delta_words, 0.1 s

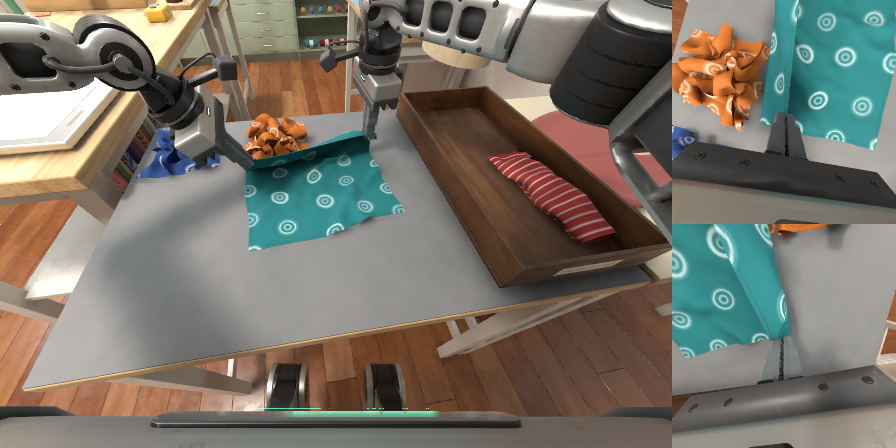R 69 286 473, -1 100 7, -28 -7 96, 2. L -169 284 366, 36 90 27, 25 18 -95, 2. Base. Head 0 53. Camera 351, 0 80 61, 100 0 0

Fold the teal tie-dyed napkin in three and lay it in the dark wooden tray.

R right 3 down 12 near 12 tipaway 1 ccw 1 open 3 L right 2 down 12 near 13 tipaway 1 ccw 1 close 2 B500500500
